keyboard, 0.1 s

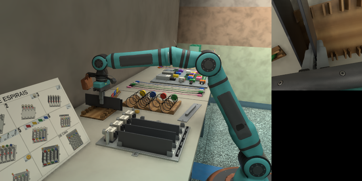R -179 439 1293, 0 100 0, -37 0 -93, 3. Base. Camera 1348, 1 27 96, 100 -2 0

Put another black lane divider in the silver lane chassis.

> d14 r14 s11 x3
